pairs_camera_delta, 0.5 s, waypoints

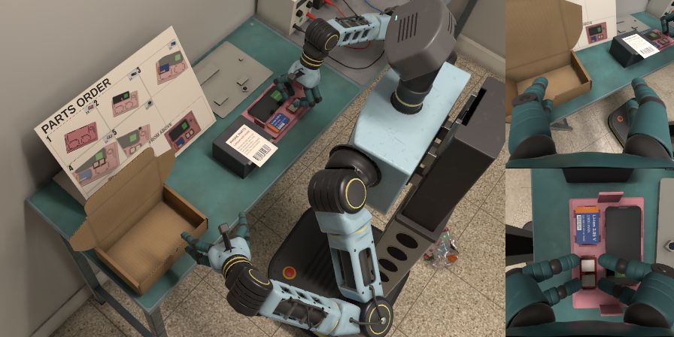R 109 -182 1521, -31 72 62, -77 -57 27, 20, tips 19 -19 107, 19 17 107, -19 18 107, -19 -18 107. L -80 142 1186, -34 -38 86, 92 -31 22, 112, tips 19 66 131, 19 -66 131, -19 -66 131, -19 66 131. Base. Camera 1247, 6 -51 -86

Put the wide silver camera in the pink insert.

R: position x=-152 y=-65 z=+18 rotation rx=-3.8 ry=+16.5 rz=+30.2 grip=-3 thumb thumb_x=+0 thumb_y=+1 thumb_z=+1 index index_x=+0 index_y=+0 index_z=+1 middle middle_x=+0 middle_y=-1 middle_z=+1 ring ring_x=+0 ring_y=+1 ring_z=+1 | L: position x=-1 y=+0 z=+0 | base forward=+0 left=+0 turn_left=+0.0
